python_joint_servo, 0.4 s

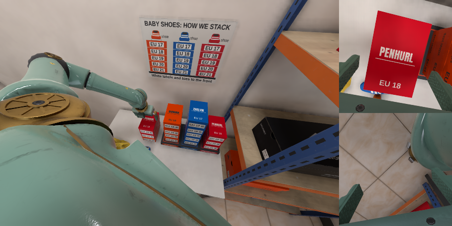R joints -10 19 -46 35 22 -15 35, 26 -310 561, 0 0 -100, 1 100 0, 110. L joints 70 83 -110 115 67 -59 -85, 323 442 940, 19 10 -98, 50 -87 1, 110. Torso joints 474. Base. Head 41 50. Camera 86 50 1507, 48 42 -77, 65 -76 0
right.servo_j([-0.177, 0.331, -0.798, 0.603, 0.388, -0.257, 0.609])
right.gripper.move(0.110)
left.servo_j([1.228, 1.441, -1.920, 2.005, 1.173, -1.032, -1.475])
left.gripper.move(0.110)
torso.move(0.474)
base.move(0.000, 0.000, 0.000)
head.move(0.714, 0.880)

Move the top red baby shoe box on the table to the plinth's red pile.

right.servo_j([-0.177, 0.330, -0.799, 0.602, 0.389, -0.256, 0.608])
left.servo_j([1.220, 1.323, -2.032, 1.853, 1.084, -0.884, -1.452])
